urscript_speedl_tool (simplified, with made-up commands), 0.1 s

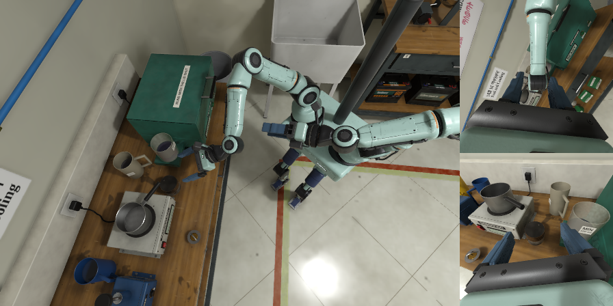R -228 821 340, -88 45 -18, -25 -11 96, 94. L 90 645 392, -88 30 36, 39 89 24, 50. Camera 993, -5 90 44, 100 6 0

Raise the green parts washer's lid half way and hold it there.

right: speedl(in_tool([-0.142, -0.069, 0.128, -0.33, -0.35, 0.44]), a=5)
right: rq_move(0)
left: speedl(in_tool([0.015, -0.006, 0.070, -0.13, 0.07, 0.25]), a=5)
left: rq_move(120)
